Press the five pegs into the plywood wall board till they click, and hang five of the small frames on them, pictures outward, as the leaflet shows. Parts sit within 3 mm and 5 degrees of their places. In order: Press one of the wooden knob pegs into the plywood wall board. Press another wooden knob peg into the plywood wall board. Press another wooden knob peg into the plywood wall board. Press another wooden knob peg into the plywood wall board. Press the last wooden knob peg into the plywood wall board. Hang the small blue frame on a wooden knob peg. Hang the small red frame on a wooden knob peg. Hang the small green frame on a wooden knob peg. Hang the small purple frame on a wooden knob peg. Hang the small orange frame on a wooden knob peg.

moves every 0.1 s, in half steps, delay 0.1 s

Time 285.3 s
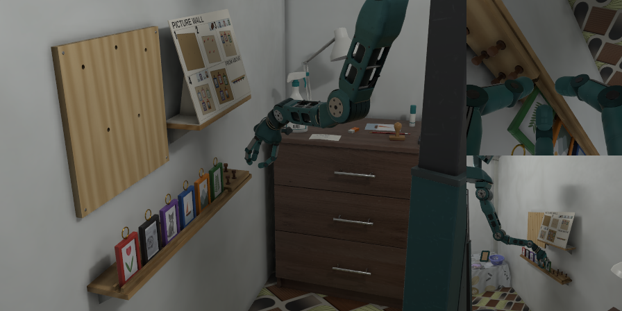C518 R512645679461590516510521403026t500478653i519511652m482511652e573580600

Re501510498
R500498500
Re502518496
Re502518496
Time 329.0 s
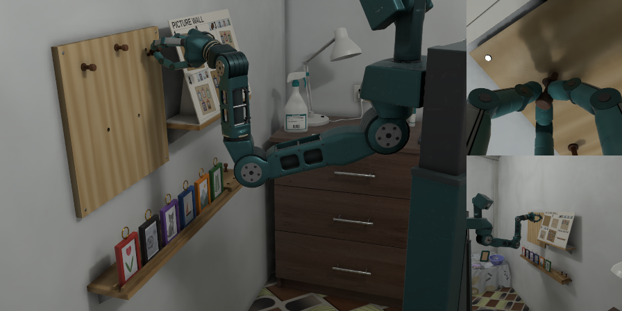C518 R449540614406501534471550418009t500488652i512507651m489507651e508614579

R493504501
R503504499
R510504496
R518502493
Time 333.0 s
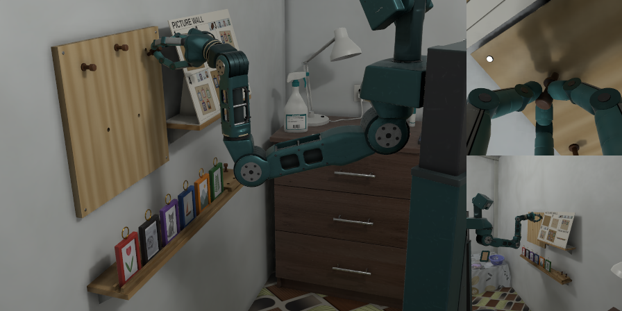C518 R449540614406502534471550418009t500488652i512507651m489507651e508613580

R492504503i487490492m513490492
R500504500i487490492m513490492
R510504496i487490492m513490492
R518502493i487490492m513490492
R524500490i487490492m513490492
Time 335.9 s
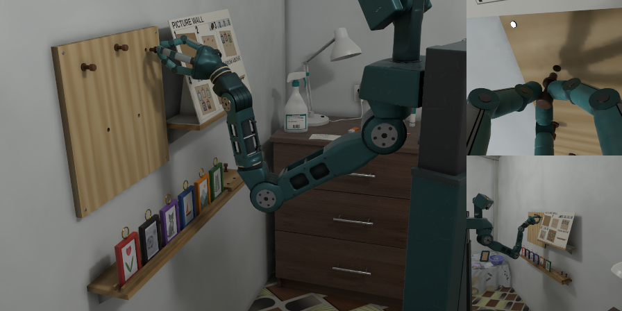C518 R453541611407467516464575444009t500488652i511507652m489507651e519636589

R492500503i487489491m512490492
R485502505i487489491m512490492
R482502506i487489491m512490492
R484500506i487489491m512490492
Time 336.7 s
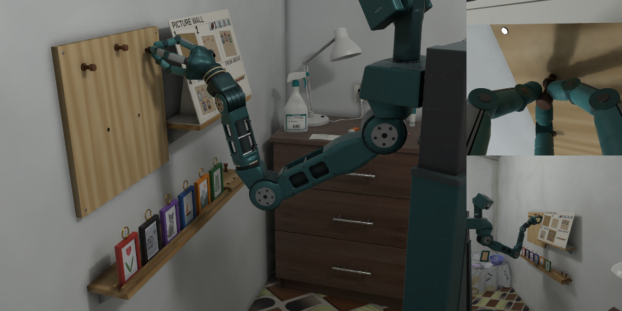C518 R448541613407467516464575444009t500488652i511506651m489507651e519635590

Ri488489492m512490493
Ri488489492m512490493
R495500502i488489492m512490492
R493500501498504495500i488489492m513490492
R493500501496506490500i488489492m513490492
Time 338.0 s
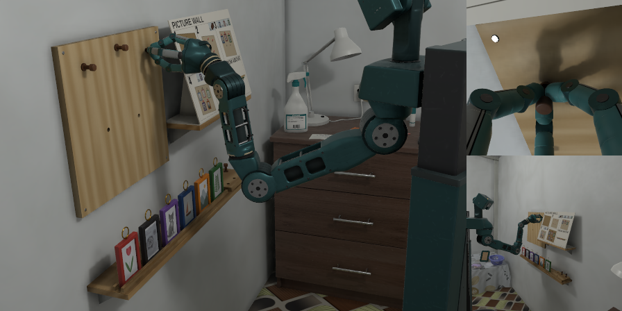C518 R446541614405487529472576442004t500491651i509505650m490506651e513626585

R496496498495508487500i491491494m510491493
R496496498495508487500i491491494m510491493
R496498498497506488500t500509495i492492495m508492494
R496500500497506488500t500510494i491491494m510491493
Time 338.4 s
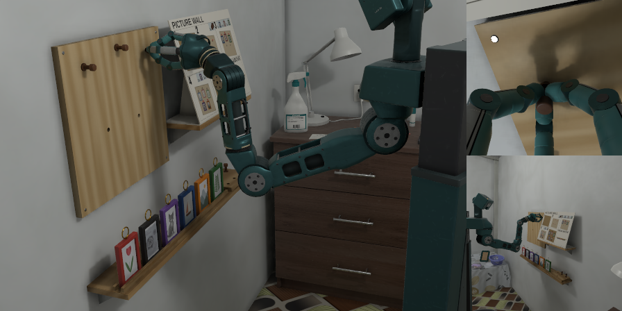C518 R446541614406498535476577441004t500491651i509505650m490506651e510620582

Ri491491494m510491493
Ri491491494m510491493
Ri491491495m510491494
Ri491491495m510491494
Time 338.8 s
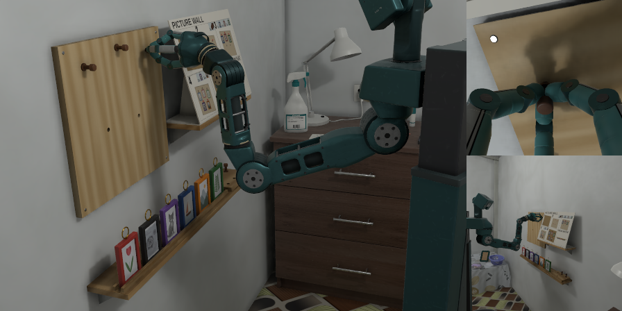C518 R446541614407500536477577440004t500491650i509505650m491505651e510619581

Ri491491495m510491494
R492502503i491491494m510491493
R490502504t500510495i491491494m510491493
R483502508i491491494m510491493
R476504511i491491494m510491493
R469504513i491491494m510491493
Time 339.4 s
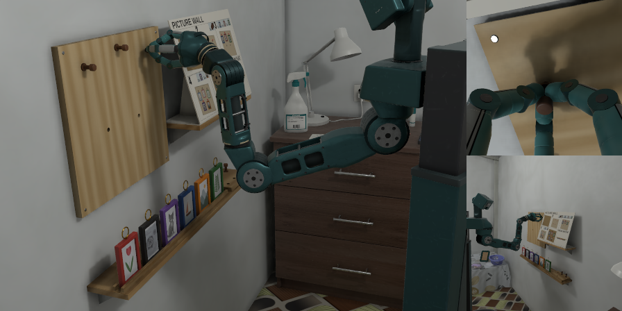C518 R446540614407500536477577441003t500491650i509505650m491505650e510618582

R464506513i488493493m512493492
R466506514
hold
R475508509
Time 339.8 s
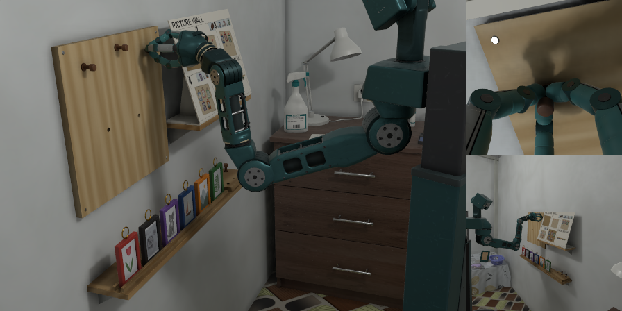C518 R445540614407500537477577441003t500492650i510506649m491505649e510618582

R484506506
R490506502
R496506500
R496506500
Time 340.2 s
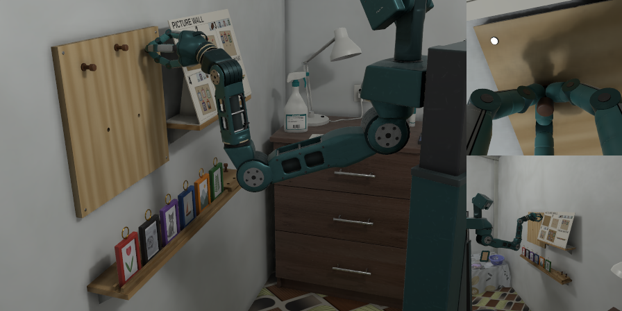C518 R445540614407500536477577441003t500492650i510506649m491505649e510618582

hold
hold
R496504500
hold
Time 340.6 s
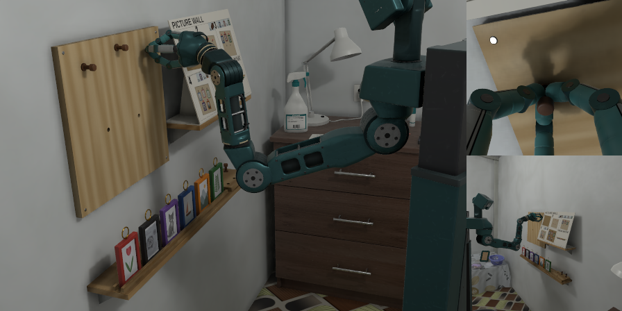C518 R445541614407500536477577441003t500491650i509505649m491505650e510618581

R488502503
R480502507
R472504510
R464506513
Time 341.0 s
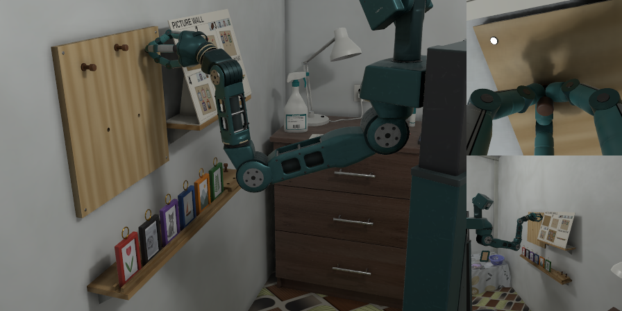C518 R445540614407500537477577441003t500492650i509505649m491505649e510618582

R464506513
R473506508
R481506505
R490506502
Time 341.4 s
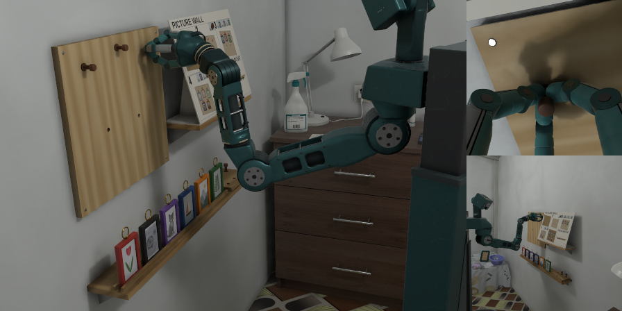C518 R444540615407500537477577441003t500492650i510506649m491505649e510618582

R499506497
R506504496
R506502496
hold
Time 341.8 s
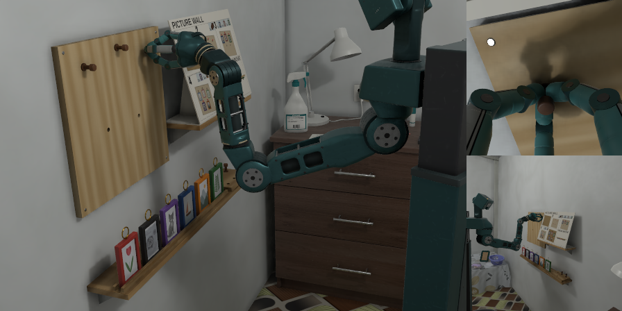C518 R444541615407500536477577440004t500491651i509505650m491505650e510618582

hold
hold
Rt500505498i494496497m506496497
Rt500499500i499500500m501500500
Ri501500500m499500500
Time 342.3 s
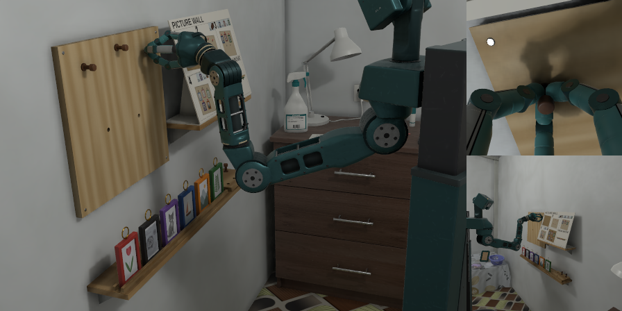C518 R444541615407500536477577441005t500490651i510506651m490506650e510618582

Rt500499499i501501499m499501499
Rt500499499i502501499m498501499
Rt500498500i502501500m497501500
Rt500492500i507504501m493504501
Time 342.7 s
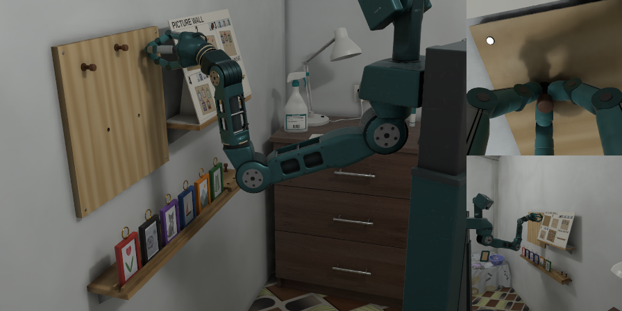C518 R445541614407500536477577440010t500488651i512507650m488507650e510618582

Rt500491501i507504502m494504502
Rt500493501
Ri502501501
R512500497m499501501
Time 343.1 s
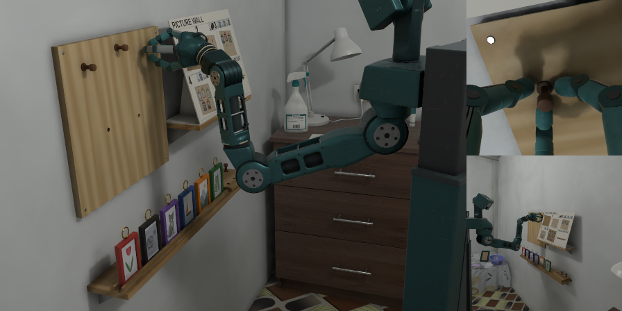C518 R445541614407500536477577440025t500479652i519511652m483510652e510618582

R534500486
R561504489499500497500
R582512506496502490500
R592522528494502482500
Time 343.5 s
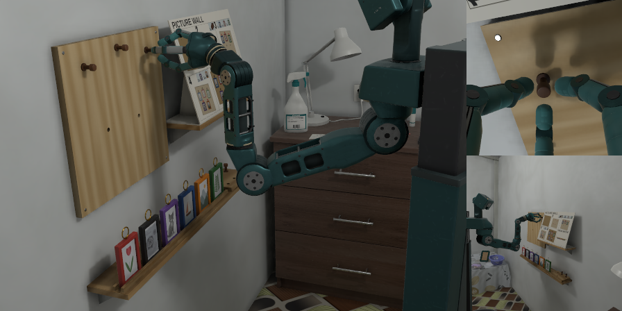C518 R456542613407503537479577440026t500479652i518511652m482510652e510620581

R595530547492502477500
R593540557492504473500
R589548562490504472500
R580556562490504472500
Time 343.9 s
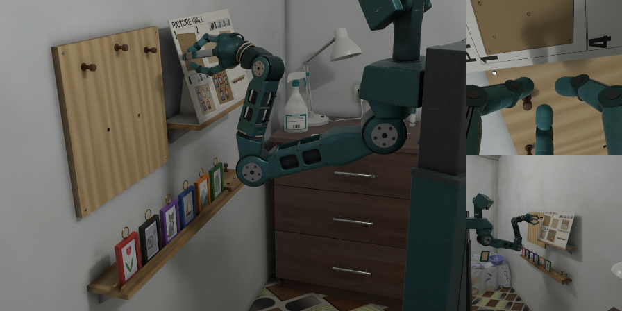C518 R475551624410521538490576436026t500479652i518511652m482510652e511617594

R570566565490504472500
R561574567491502475500
R552580567491502475500
R546584565492502477500
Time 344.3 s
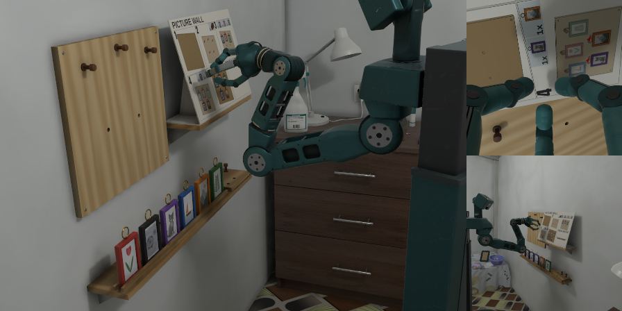C518 R488566637416539538502573432026t500479652i518511652m482510652e519619612

R543588564492502477500
R539590562492502477500
R536590563491504479500
R532594563491504479500
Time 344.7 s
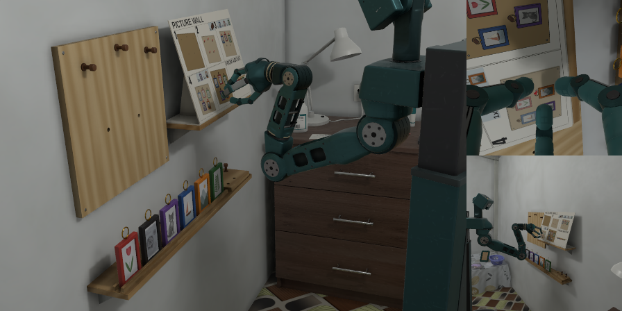C518 R496585650424553537512568428026t500479652i518511652m482510652e533631624

R526596563493502480500
R519596562493502480500
R513598562494502482500
R507598561494502482500
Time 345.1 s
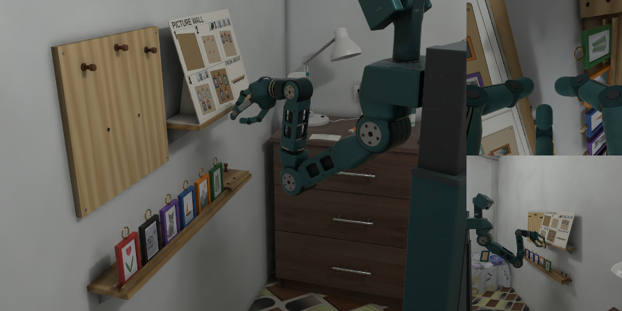C518 R500605663433565535520562424026t500479652i518511652m482510652e546644625

R501600564494502482500
R494596565495502481500
R487596566495502481500
R479590569495502481500
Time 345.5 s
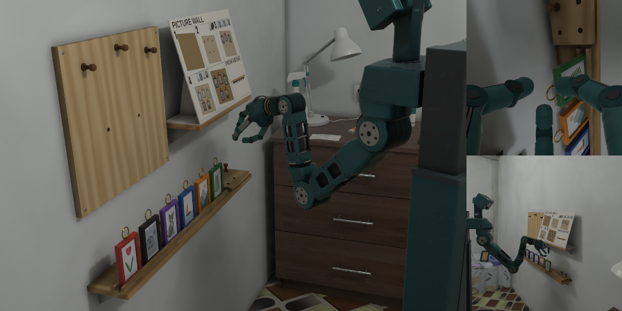C518 R500625676442575533527556421026t500479652i518511652m482510652e554652622

R471586574495502481500
R461578577493502480500
R453570580494502478500
R445560583494502478500
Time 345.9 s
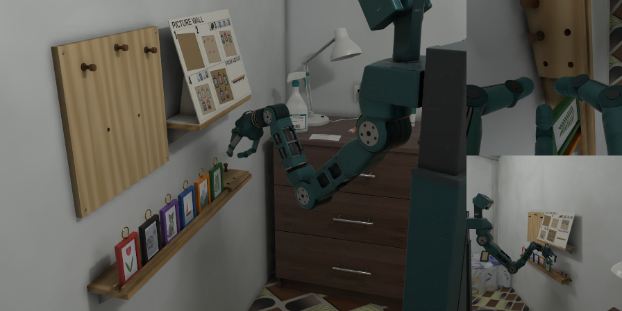C518 R493642692455584529534547419026t500479652i518511652m482510652e553649624

R438554585494502478500
R444548570495502481500
R461546542498500488500
R480536517
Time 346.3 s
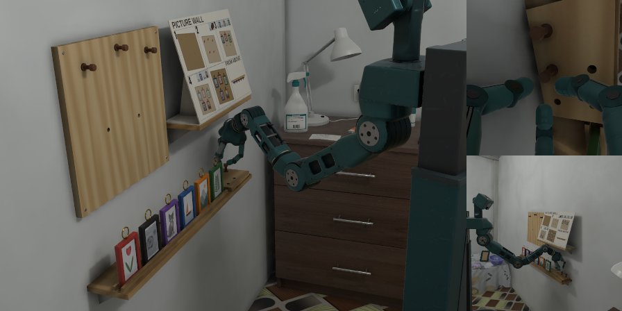C518 R483654705467591525540538416026t500479652i518511652m482510652e546638630

hold
R497502501
hold
hold
R497514501
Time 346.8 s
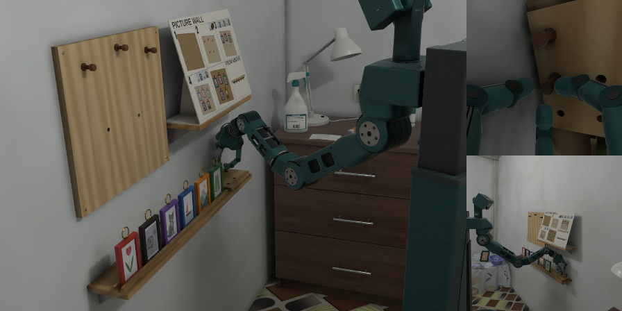C518 R482656706467591526540539417026t500479652i518511652m482510652e546638630

R496528500
R496536500
R495530502
R497520501
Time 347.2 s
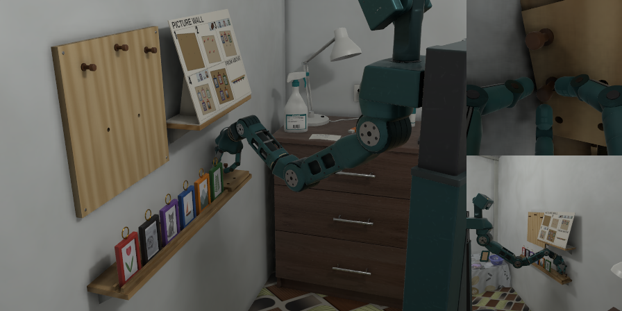C518 R481662706467591526540539417026t500479652i518511652m482510652e546640629

hold
hold
hold
hold
R500504500t500502500i498499500m502499500
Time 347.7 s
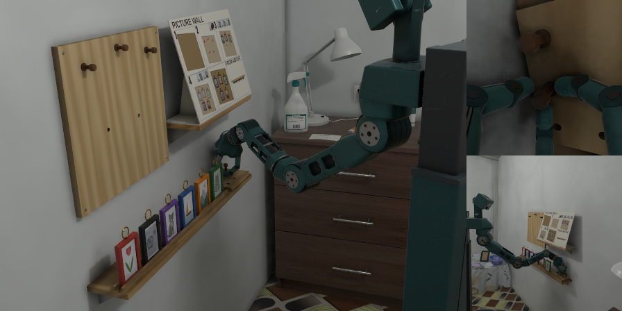C518 R481663706466590526540539417026t500479652i518511652m482510652e546640628

R500506500t500504500i496498500m504498500
Rt500504500
Rt500504500i497498501m504498500
Rt500504500i497498501m504498500
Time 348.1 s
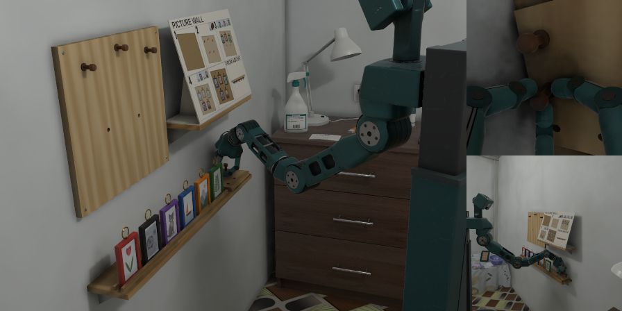C518 R481663706466590526540539417017t500483652i514508652m485508652e546640628

Rt500504500i497498500m504498500
Rt500504500i496498500m504497500
Rt500505500i496498500m504497500
Rt500499500i496498500m502499500
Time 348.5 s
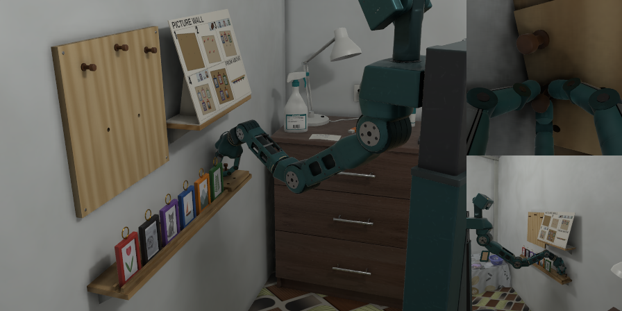C518 R481663706467590526540539417010t500487653i512507653m489506653e546640628

R497498501t500503498i496497497m505497497
R497484501t500508495i490494493m511494493
R501466498t500514493i484491489m516491489
R510450487502500505500i483490489
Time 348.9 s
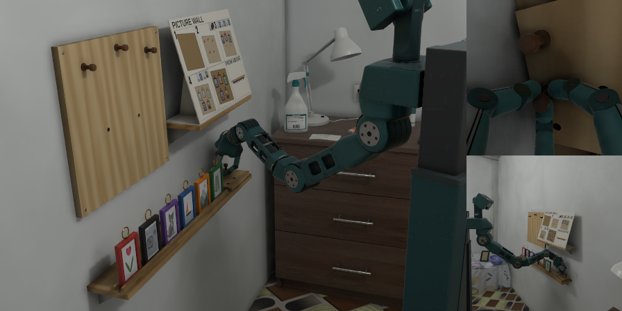C518 R481661706467591526540538417008t500489651i512507652m490506652e546640629

R523444471502502512500m516491490
R539442449501502518500t500508496m513492492
R548438433500502522500
R548436423501502522500
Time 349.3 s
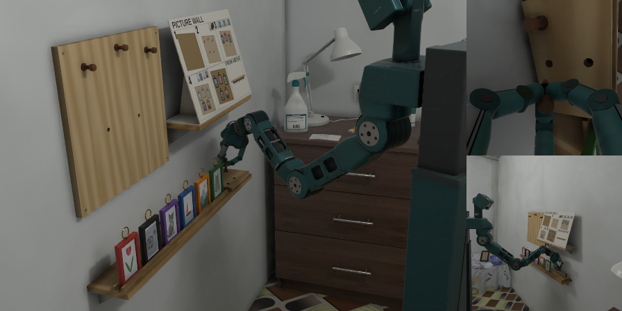C518 R487649697457586528534544417004t500490651i510506651m492505651e551647625

R542436416500504522500
R530440408500504522500
R521442405500502520500
R508450399500502520500
